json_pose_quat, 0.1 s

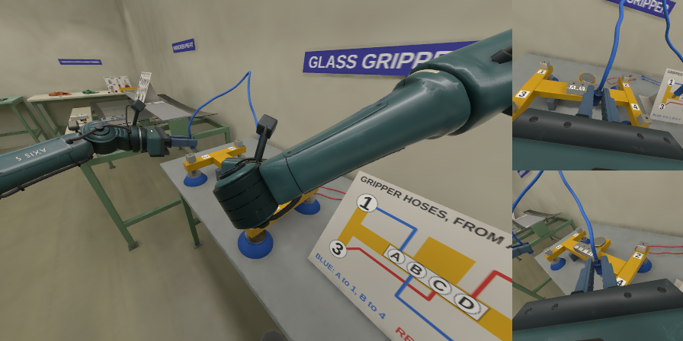R 470 32 309, 95 0 -32, 0 -100 -1, 15. L 599 247 306, 62 -74 -26, -77 -64 -1, 15. Base. Camera 119 7 506, 85 7 -52, 8 -100 0
{"right": {"position": [0.470, 0.032, 0.309], "rotation": [0.003, -0.814, 0.001, -0.581], "gripper": 0.015}, "left": {"position": [0.599, 0.247, 0.306], "rotation": [0.254, 0.720, -0.338, 0.550], "gripper": 0.015}, "base": [0.000, 0.000, 0.000]}

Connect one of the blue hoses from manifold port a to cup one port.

{"right": {"gripper": 0.001}, "left": {"rotation": [0.255, 0.720, -0.338, 0.551], "gripper": 0.000}, "base": [0.001, 0.005, -0.006]}
